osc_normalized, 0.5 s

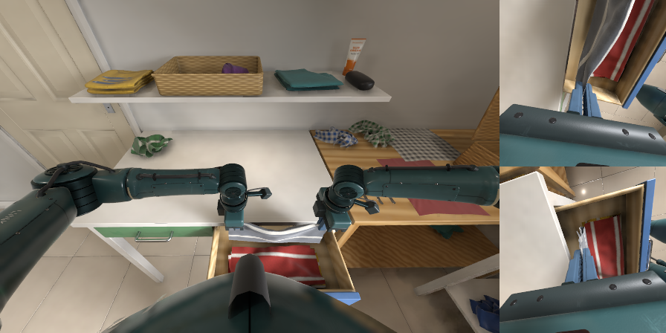R 388 -222 899, 5 0 -100, -100 -1 -5, 4. L 392 40 902, 5 1 -100, -100 -2 -5, 4. Base. Head 0 43. Camera 112 0 1403, 73 0 -68, 0 -100 0

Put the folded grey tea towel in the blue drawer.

[0.083, -0.016, -0.152, -0.002, -0.149, -0.014, 1.00, 0.072, 0.023, -0.170, 0.000, -0.155, -0.001, 1.00, 0.000, 0.000, 0.000, 0.000, 0.000]
